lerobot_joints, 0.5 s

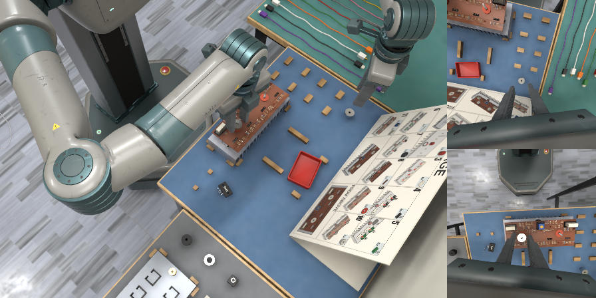R joints 92 26 -88 113 93 -92 99, 520 -60 98, 0 0 -100, 19 98 0, 31. L joints 89 29 -82 79 88 -98 70, 707 188 112, -1 0 -100, -35 94 0, 36. Torso joints 617. Base. Camera 767 -409 920, -25 31 -92, 76 65 0
{"right_j1.pos": 92.3, "right_j2.pos": 25.6, "right_j3.pos": -88.2, "right_j4.pos": 113.4, "right_j5.pos": 92.7, "right_j6.pos": -91.9, "right_j7.pos": 99.1, "right_grip.pos": 24, "left_j1.pos": 89.4, "left_j2.pos": 29.1, "left_j3.pos": -81.8, "left_j4.pos": 78.5, "left_j5.pos": 88.0, "left_j6.pos": -97.5, "left_j7.pos": 69.7, "left_grip.pos": 28, "t1.pos": 617.1, "forward.pos": 0.0, "left.pos": 0.0, "turn_left.pos": 0.0}

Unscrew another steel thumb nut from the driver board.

{"right_j1.pos": 93.0, "right_j2.pos": 25.5, "right_j3.pos": -89.3, "right_j4.pos": 113.2, "right_j5.pos": 93.3, "right_j6.pos": -91.0, "right_j7.pos": 153.4, "right_grip.pos": 24, "left_j1.pos": 89.5, "left_j2.pos": 29.1, "left_j3.pos": -81.8, "left_j4.pos": 78.5, "left_j5.pos": 88.1, "left_j6.pos": -97.7, "left_j7.pos": 69.7, "left_grip.pos": 28, "t1.pos": 615.3, "forward.pos": -0.1, "left.pos": 0.2, "turn_left.pos": 0.0}
